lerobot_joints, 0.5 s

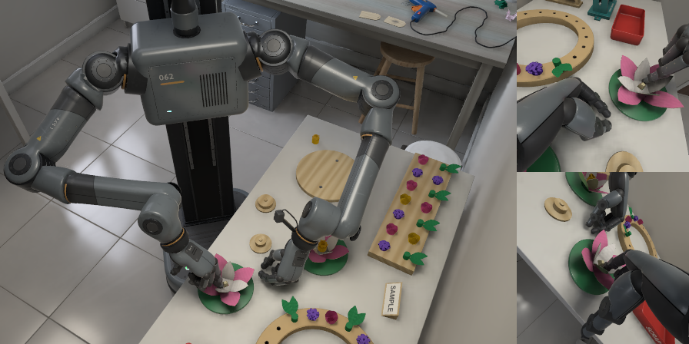R joints 45 53 -58 119 52 -64 8, 531 -69 46, 9 -20 -98, 50 86 -13, 70, tips 17 -13 122, 29 103 125, 6 44 75, -13 40 67. L joints 56 67 -77 91 -72 40 -153, 522 103 16, -42 -50 -76, -91 18 38, 0, tips 17 -37 123, 24 -56 125, 6 -44 75, -13 -40 67. Torso joints 604. Base. Camera 1092 -35 1069, -64 13 -75, 20 98 0
{"right_j1.pos": 45.4, "right_j2.pos": 53.5, "right_j3.pos": -57.9, "right_j4.pos": 119.0, "right_j5.pos": 52.0, "right_j6.pos": -63.7, "right_j7.pos": 8.2, "right_grip.pos": 73, "right_thumb_x.pos": 16.8, "right_thumb_y.pos": -13.1, "right_thumb_z.pos": 121.7, "right_index_x.pos": 28.7, "right_index_y.pos": 103.0, "right_index_z.pos": 124.5, "right_middle_x.pos": 5.6, "right_middle_y.pos": 44.1, "right_middle_z.pos": 75.1, "right_ring_x.pos": -13.1, "right_ring_y.pos": 39.9, "right_ring_z.pos": 66.8, "left_j1.pos": 56.2, "left_j2.pos": 66.8, "left_j3.pos": -76.9, "left_j4.pos": 90.9, "left_j5.pos": -72.0, "left_j6.pos": 39.8, "left_j7.pos": -152.7, "left_grip.pos": 0, "left_thumb_x.pos": 16.7, "left_thumb_y.pos": -36.8, "left_thumb_z.pos": 123.2, "left_index_x.pos": 24.3, "left_index_y.pos": -56.4, "left_index_z.pos": 125.0, "left_middle_x.pos": 5.6, "left_middle_y.pos": -43.7, "left_middle_z.pos": 75.3, "left_ring_x.pos": -13.1, "left_ring_y.pos": -40.1, "left_ring_z.pos": 66.6, "t1.pos": 604.2, "forward.pos": 0.0, "left.pos": 0.0, "turn_left.pos": 0.0}

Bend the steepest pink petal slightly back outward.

{"right_j1.pos": 44.7, "right_j2.pos": 52.9, "right_j3.pos": -58.6, "right_j4.pos": 118.2, "right_j5.pos": 51.0, "right_j6.pos": -62.8, "right_j7.pos": 8.0, "right_grip.pos": 74, "right_thumb_x.pos": 16.8, "right_thumb_y.pos": -13.3, "right_thumb_z.pos": 122.3, "right_index_x.pos": 28.7, "right_index_y.pos": 106.3, "right_index_z.pos": 123.1, "right_middle_x.pos": 5.6, "right_middle_y.pos": 44.2, "right_middle_z.pos": 75.1, "right_ring_x.pos": -13.2, "right_ring_y.pos": 39.8, "right_ring_z.pos": 66.8, "left_j1.pos": 62.5, "left_j2.pos": 63.5, "left_j3.pos": -77.5, "left_j4.pos": 90.2, "left_j5.pos": -73.8, "left_j6.pos": 42.6, "left_j7.pos": -145.7, "left_grip.pos": 0, "left_thumb_x.pos": 16.8, "left_thumb_y.pos": -36.1, "left_thumb_z.pos": 123.8, "left_index_x.pos": 25.0, "left_index_y.pos": -56.5, "left_index_z.pos": 125.1, "left_middle_x.pos": 5.6, "left_middle_y.pos": -43.7, "left_middle_z.pos": 75.4, "left_ring_x.pos": -13.2, "left_ring_y.pos": -39.8, "left_ring_z.pos": 67.0, "t1.pos": 603.7, "forward.pos": -0.2, "left.pos": 0.0, "turn_left.pos": 0.0}
